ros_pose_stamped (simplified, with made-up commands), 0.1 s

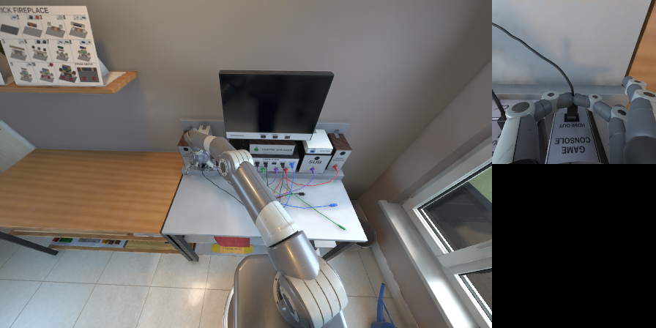R 729 411 107, 8 6 -100, 8 99 7, 0, tips 0 -13 159, 30 95 176, 0 8 161, -30 94 177. Base. Camera 17 154 921, 68 -3 -74, -4 -100 0
pose: {position: {x: 0.7294, y: 0.4114, z: 0.1069}, orientation: {x: 0.043, y: 0.998, z: 0.032, w: 0.038}}
gripper: {position: 0.0000}
thumb: {thumb_x: 0.0000, thumb_y: -0.0131, thumb_z: 0.1587}
index: {index_x: 0.0303, index_y: 0.0949, index_z: 0.1765}
middle: {middle_x: 0.0000, middle_y: 0.0080, middle_z: 0.1611}
ring: {ring_x: -0.0303, ring_y: 0.0938, ring_z: 0.1766}
base: {forward: 0.0000, left: 0.0000, turn_left: 0.000}

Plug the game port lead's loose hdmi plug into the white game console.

pose: {position: {x: 0.7474, y: 0.4058, z: 0.1117}, orientation: {x: 0.042, y: 0.998, z: 0.032, w: 0.045}}
thumb: {thumb_x: 0.0000, thumb_y: -0.0050, thumb_z: 0.1535}
index: {index_x: 0.0303, index_y: 0.0945, index_z: 0.1766}
middle: {middle_x: 0.0000, middle_y: -0.0050, middle_z: 0.1531}
ring: {ring_x: -0.0303, ring_y: 0.0940, ring_z: 0.1765}
